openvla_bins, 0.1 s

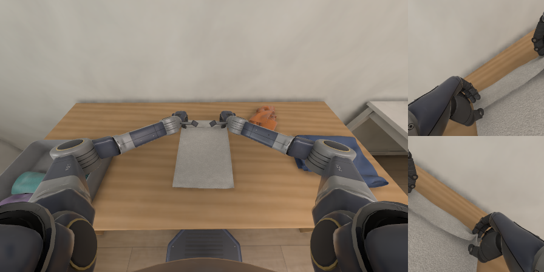R 107 -72 803, -10 37 92, -3 -93 37, 23, tips 15 29 124, 21 68 124, 4 67 124, -13 64 121, -28 67 110. L -109 -71 802, 9 37 92, -2 93 -37, 20, tips 15 -29 125, 21 -64 125, 4 -64 125, -12 -65 121, -27 -67 109. Base. Head 0 52. Camera 1424, 0 -62 -79

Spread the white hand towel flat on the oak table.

128 127 127 120 128 127 73 128 127 128 128 129 129 128 129 128 128 129 128 128 128 128 128 127 127 122 128 129 65 128 129 128 128 128 128 128 127 128 128 127 128 128 127 128 128 128 128 128 128
